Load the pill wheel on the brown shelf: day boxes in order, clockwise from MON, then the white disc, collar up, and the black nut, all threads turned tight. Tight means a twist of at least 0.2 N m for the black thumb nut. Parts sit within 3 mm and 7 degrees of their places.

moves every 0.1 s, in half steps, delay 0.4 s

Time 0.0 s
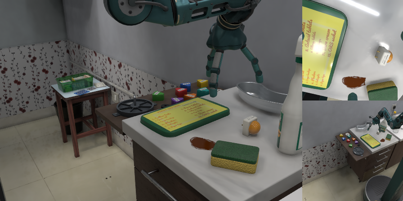C522 R550567452508600503541500409148t500416653i573542653m427542653e489510417

hold
R490498492501500497500t500506500i495497500m505497500
R475494481501502490500t500512500i490494500m510494500
R453490459499504481500t500511500i490494500m510494500
R433484436500508471500t500509500i491495500m509495500
R424480416500508464500t500506500i491495500m509495500
R431474394503510457500t500505500i491495500m509495500
R452472378503510455500t500505500i491495500m509495500
R480474374502510456500t500507500i491495500m509495500
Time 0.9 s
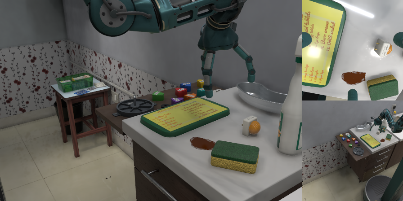C522 R544565447517598503539496408128t500427653i563536653m438536653e480515414

R501480386500508461500t500508500i491495500m509495500
R512488417500506471500t500508500i490494500m510494500
R512494449499504484500t500508500i490494500m510494500
Rt500508500i490494500m510494500
R503498493499502498500t500508500i490494500m510494500
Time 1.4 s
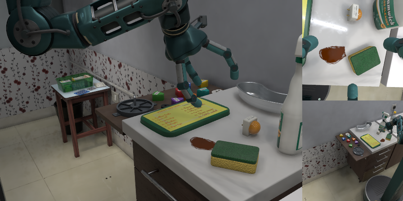C522 R532557415555583503527486405099t500439653i548528653m452528653e442521407

Rt500508500i495497500m505497500
Rt500511500i495497500m505497500
Rt500512500i496498500m504498500
R500502500t500501499i497498499m503498499
Rt500504499i491495498m509495498 B500500502
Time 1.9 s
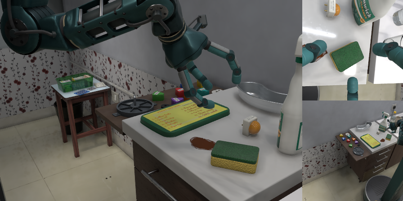C522 R534556409561579502524484404069t500451653i534520653m466520653e441521408

Rt500505500i499500500m501500500 B500500506
Rt500507499i496498499m504498499 B500500512
Rt500501501i503502501m497502501 B500500519
Rt500501500 B500500525
B500500531
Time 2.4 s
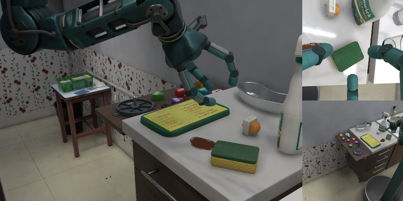C522 R534556409561579502524483404054t500460652i528516652m472516652e441521408

B500500536
B500500542
R499500503 B500500547
B500500553
B500500558
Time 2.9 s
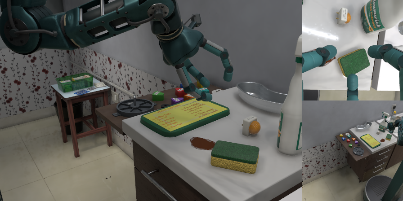C522 R533556418561579507532483407053t500464652i530517653m470517653e440521409

B500500562
B500500566
B500500571
B500500574
B500500578
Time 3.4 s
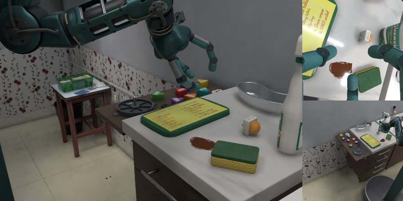C522 R527557437559579518549483414054t500465652i530517653m470517653e437521411

B500500581
B500500583
B500500585
B500500586
B500500588
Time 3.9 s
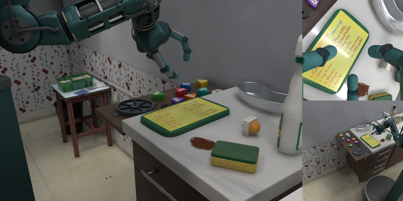C522 R511557463551579534572483432054t500465652i530517653m470517653e433521412

B500500589
B500500589
B500500590
B500500589
B500500589
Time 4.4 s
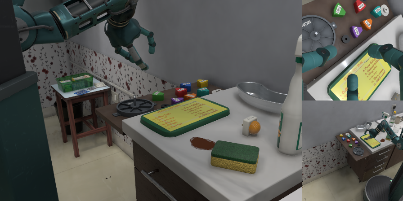C522 R489557483539579547588483455054t500465652i530517653m470517653e429521412

B500500587
B500500584
B500500582
B500500580
B500500577
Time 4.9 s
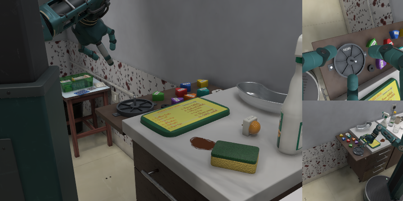C522 R459557498522579557598483485054t500465652i530517653m470517653e424521411

B500500574
B500500569
B500500566
B500500561
B500500556
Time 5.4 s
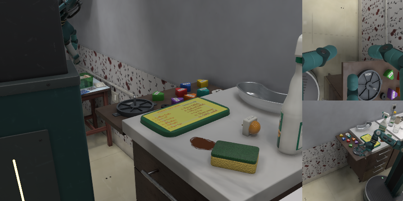C522 R428557502505579561598483514054t500465652i530517653m470517653e420521409

B500500551
B500500546
B500500541
B500500535
B500500529
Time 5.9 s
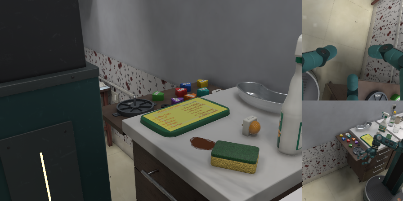C522 R405557499491579561592483536054t500465652i530517653m470517653e418521406

B500500523
R503498501 B500500517
B500500511
hold
B503500499
